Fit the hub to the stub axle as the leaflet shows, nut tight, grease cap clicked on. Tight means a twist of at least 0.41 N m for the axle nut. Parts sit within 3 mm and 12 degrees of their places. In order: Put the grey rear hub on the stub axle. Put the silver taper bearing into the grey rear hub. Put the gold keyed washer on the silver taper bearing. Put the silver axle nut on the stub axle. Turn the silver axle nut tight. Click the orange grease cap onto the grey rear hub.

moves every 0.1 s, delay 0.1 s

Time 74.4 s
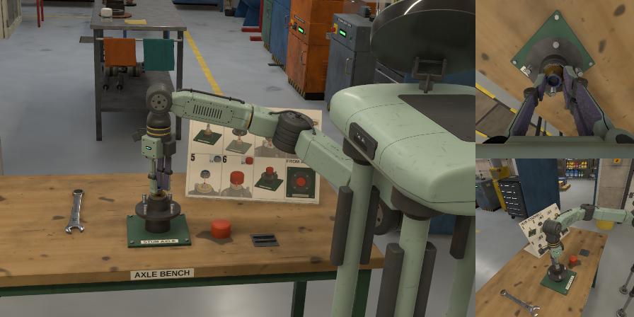C521 R457679656500600500550500586024e545636658

hold
hold
hold
hold
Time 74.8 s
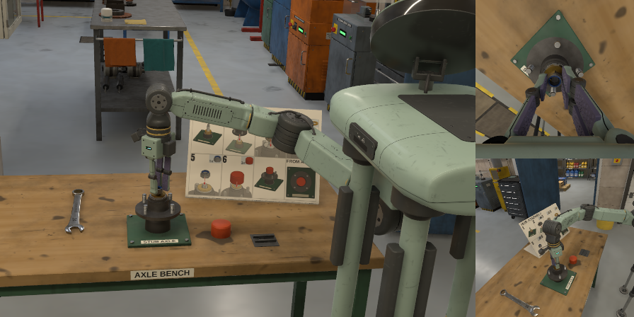C521 R457679656500600500550500586023e545636658

R501500501500524500500e501496500
R501500501500547500500
R501500501500556500500e501496500
R501500501500557500500
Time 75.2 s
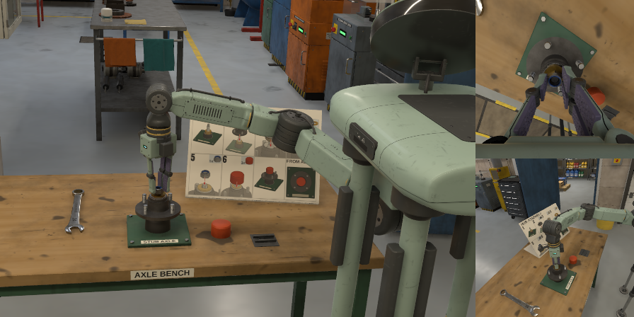C521 R457679656500600500582500558023e545635658

R501500501500557500500e502496500
R501500501500556500500
R501500501500557500500e500496500
R501500501500557500500
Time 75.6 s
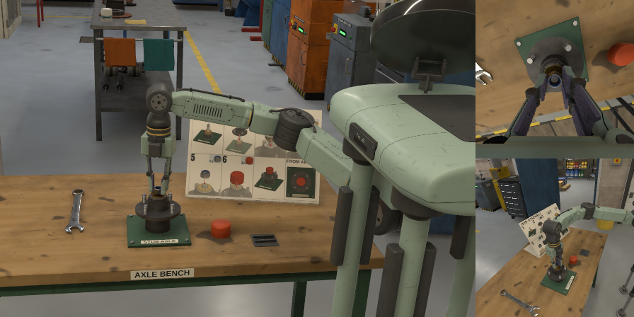C521 R457679656500600500597500477023e546634658

R500500501500557500500e500495499
R500500501500557500500
R500500501500557500500e501495499
R500500501500557500500
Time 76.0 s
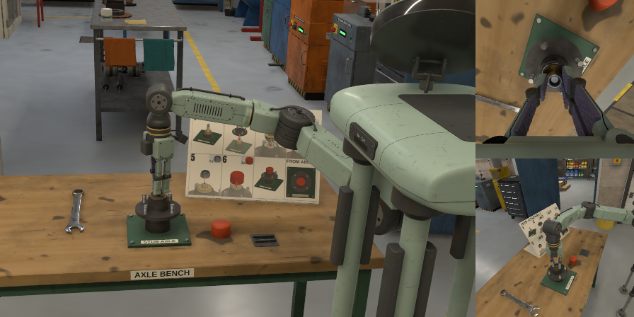C521 R457679656500600500548500412023e546632658

R500500501501557500500e501494499
R500500501500556500500
R500500502500556500500e500493498
R500500502501557500500
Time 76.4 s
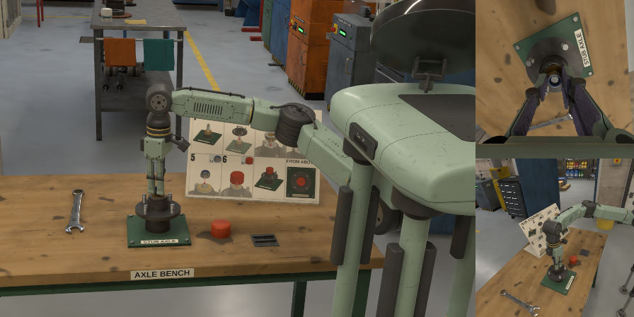C521 R457679656500600500457500410023e546630657

R500500502501556500500
R500500502500558500500e500493498
R500500502501556500500
R500500502501556500500
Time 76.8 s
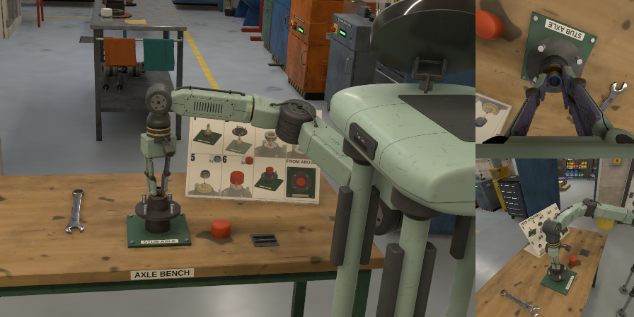C521 R457679656500600499408500461023e546628656

R501500502501557500500e501493498
R501500502501557500500
R501500502500556500500e501492498
R501500502500555500500
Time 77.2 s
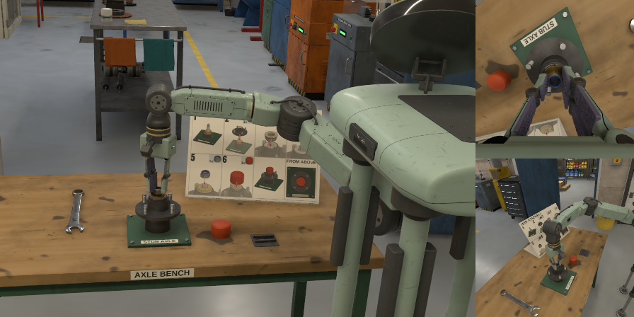C521 R457679656500600500409500542023e547626656

R501500502501545499500
R501500502501531499510e500494497
R501500502501517500509
R501500501500504500500
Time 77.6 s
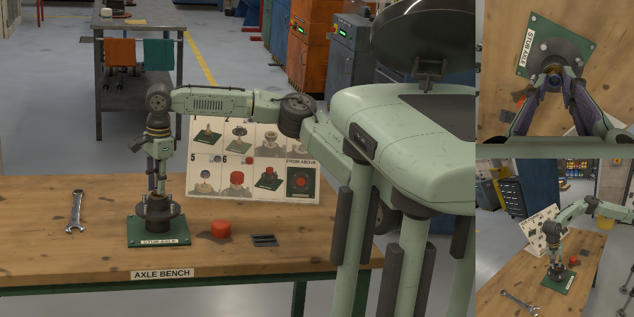C521 R457679656500600500447500585026e547623655

R500500500500479500500
R499500500500456500500e499505501
R500500500500446500500
R500500499500444499500
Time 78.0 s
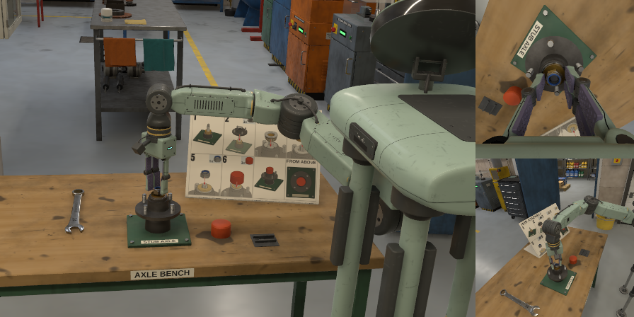C521 R457679657500600500419500558032e547624655

R500500500500443500500e499506502
R500500500500444500500
R500500500500444500500e500504502
R500501500500445500500
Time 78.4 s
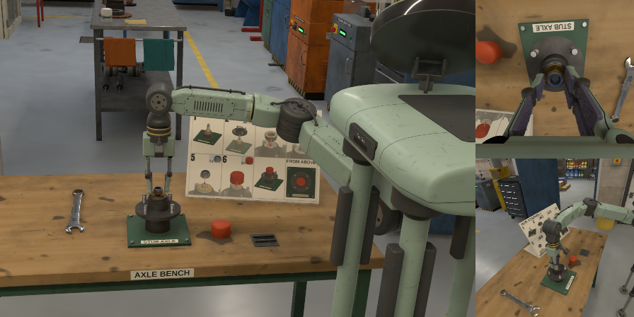C521 R457679657500600500405500468032e547627656

R500500500500443500500
R500500500500444500500e499505501
R500500500500443500500
R500500500500443500500e499503501
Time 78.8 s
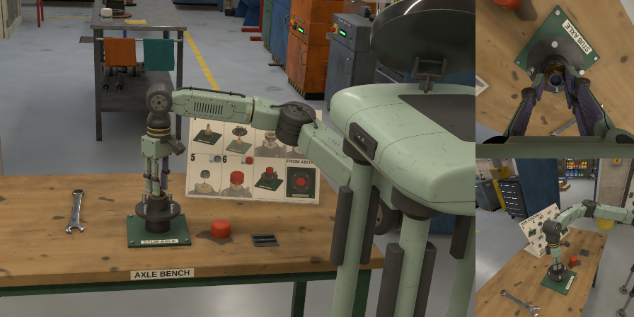C521 R457679657500600500451500413032e546630657

R500500500500444500500
R500500500500445500500e499505501
R500501500500444500500
R500500500500443500500e499503500
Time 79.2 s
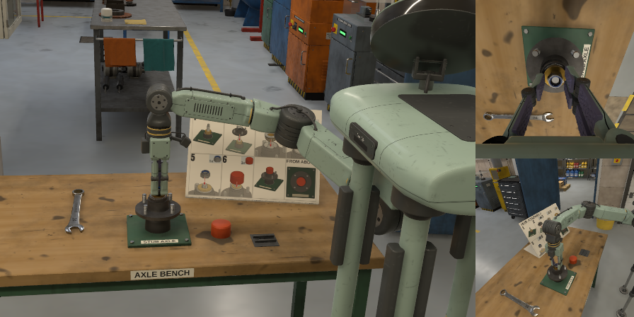C521 R457679657500600500542500409032e546632658

R500500500500444500500
R500500500500444500500e499502500
R500500500500445500500
R500500500500444500500e498501500
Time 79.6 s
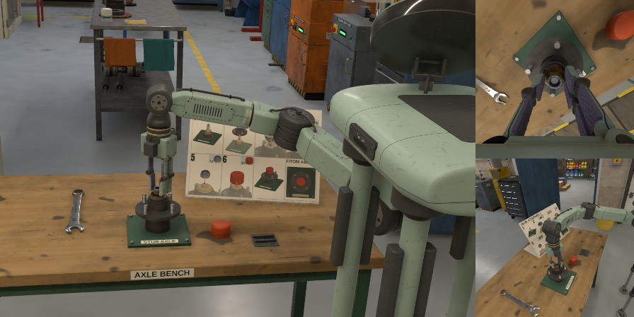C521 R457679657500600500592500461032e546633658

R500500500500444500500
R500500500500444500500
R500500500500443500500e498502500
R500500500500447500500
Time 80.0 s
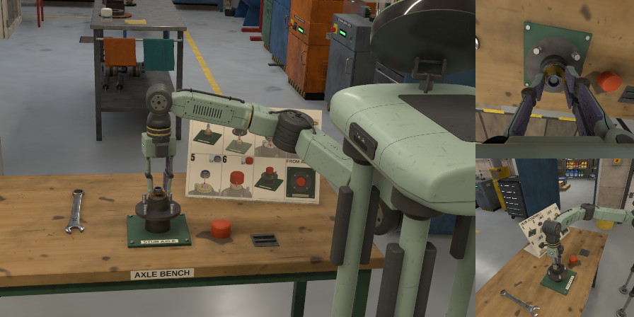C521 R457679657500600500586500551032e545635658

R500500500500456500500
R500500500500469500481
R500500500500483500500
R500500499500493500500
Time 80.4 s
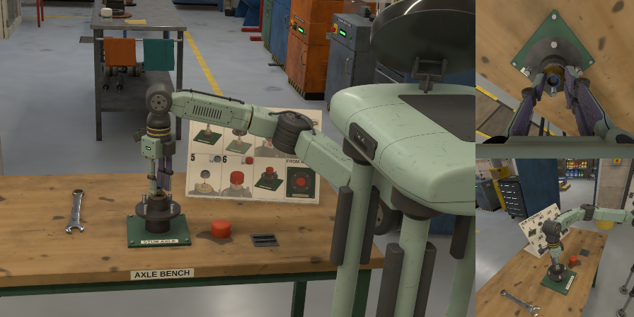C521 R457679657500600500553500585030e545636658

hold
hold
hold
hold
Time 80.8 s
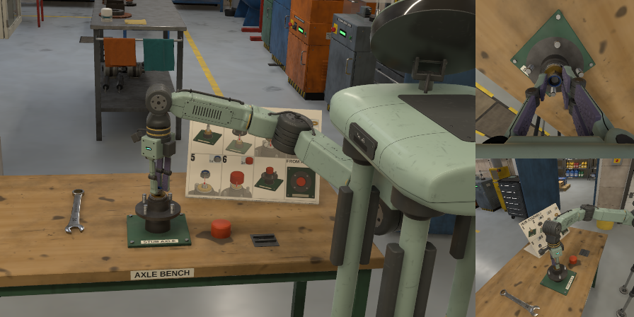C521 R457679656500600500550500586024e545636658

R501500501500524500500e501495500
R501500501500547500500
R501500501500556500500e501496500
R501500501500557500500
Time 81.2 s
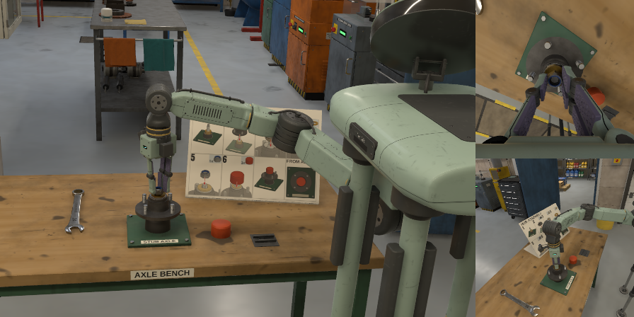C521 R457679656500600500582500557023e545635658

R501500501501557500500e501496500
R501500501501557500500
R501500501500558500500e501496500
R501500501500557500500
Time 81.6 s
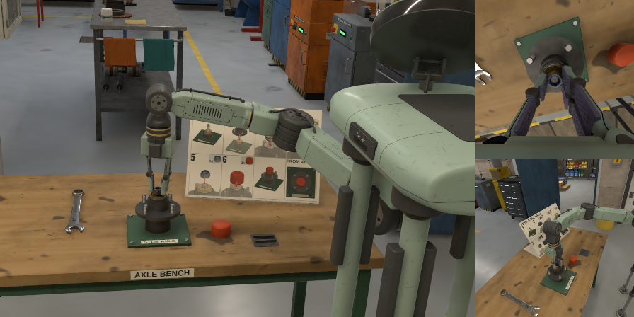C521 R457679656500600500597500477023e545634658

R501500501500557500500e500493499
R501500501500558500500
R501500501500557500500
R500500501500556500500e500495499
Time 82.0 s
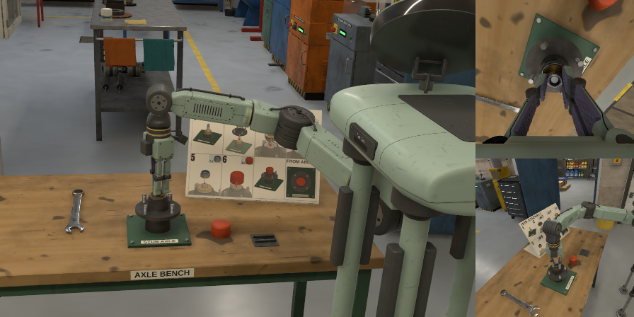C521 R457679656500600500548500412023e546632658

R500500501501557500500
R500500501501557500500e501494499
R501500502500556500500
R501500502500557500500e501494499
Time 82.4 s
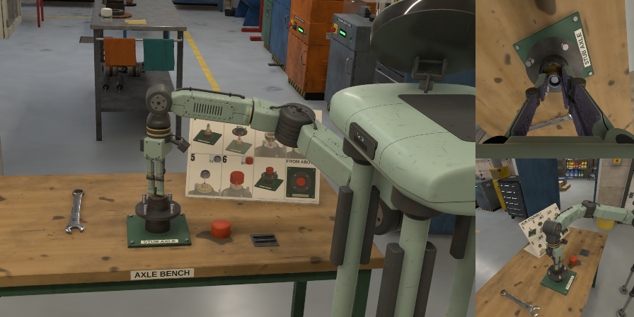C521 R457679656500600500468500405023e546631657

R501500502500557500500
R500500501501557500500e500493498
R500500501501557500500
R500500502500557500500e501492498
